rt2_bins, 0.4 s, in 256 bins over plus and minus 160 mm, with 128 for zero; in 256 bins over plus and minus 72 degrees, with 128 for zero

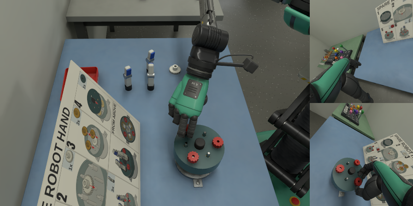R 521 -211 120, 0 0 -100, 91 41 0, 31, tips 15 24 124, 24 70 125, 6 70 125, -10 41 65, -21 39 59. L 542 178 242, 0 0 -100, -100 0 0, 96, tips 15 12 123, 21 -106 124, 4 -106 125, -12 -107 122, -28 -104 102. Base. Camera 849 8 686, -42 -46 -78, -75 66 2

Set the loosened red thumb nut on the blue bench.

0 128 128 128 128 128 49 174 128 128 128 128 128 128 128 128 128 128 128 128 128 128 128 128 128 128 128 128 128 0 128 128 128 128 128 128 128 128 128 128 128 128 128 128 128 128 128 128
